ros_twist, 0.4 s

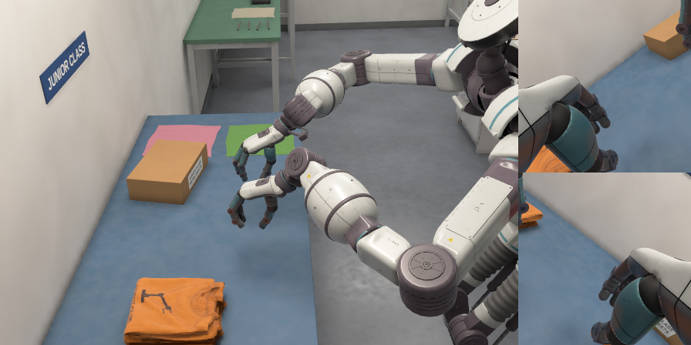R 764 -129 967, 17 2 -98, 98 13 17, 38, tips 21 29 153, 30 87 155, 6 87 155. L 762 112 960, 17 -3 -99, -97 15 -17, 38, tips 21 -29 153, 30 -87 154, 6 -87 155. Base. Camera 687 1425 1892, 3 -86 -51, -100 -2 -4

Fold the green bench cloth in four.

right_twist: {linear: {x: 0.000, y: 0.000, z: 0.000}, angular: {x: 0.00, y: 0.00, z: 0.00}}
right_gripper: {position: 0.038}
right_thumb: {thumb_x: 0.000, thumb_y: 0.000, thumb_z: 0.000}
right_index: {index_x: 0.000, index_y: 0.000, index_z: 0.000}
right_middle: {middle_x: 0.000, middle_y: 0.000, middle_z: 0.000}
left_twist: {linear: {x: 0.000, y: 0.000, z: 0.000}, angular: {x: 0.00, y: 0.00, z: 0.00}}
left_gripper: {position: 0.038}
left_thumb: {thumb_x: 0.000, thumb_y: 0.000, thumb_z: 0.000}
left_index: {index_x: 0.000, index_y: 0.000, index_z: 0.000}
left_middle: {middle_x: 0.000, middle_y: 0.000, middle_z: 0.000}
cmd_vel: {linear: {x: 0.000, y: -0.020}, angular: {z: 0.000}}
